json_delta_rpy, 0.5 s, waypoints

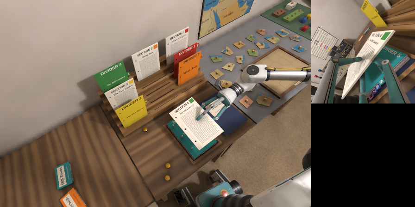R 408 0 876, -15 96 -25, 18 -23 -96, 0, tips 0 -11 197, 3 2 199, -4 1 199. Base. Camera 125 276 1607, 52 -15 -84, -41 -91 -9

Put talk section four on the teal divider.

{"arm": {"position": {"x": -7.9, "y": 16.7, "z": -14.0}, "rotation": {"roll": -1.2, "pitch": 6.0, "yaw": -0.4}, "grip": 0.22, "thumb": {"thumb_x": 0.0, "thumb_y": 22.6, "thumb_z": -9.2}, "index": {"index_x": -32.1, "index_y": -18.4, "index_z": -19.6}, "middle": {"middle_x": 32.3, "middle_y": -17.1, "middle_z": -18.7}}}
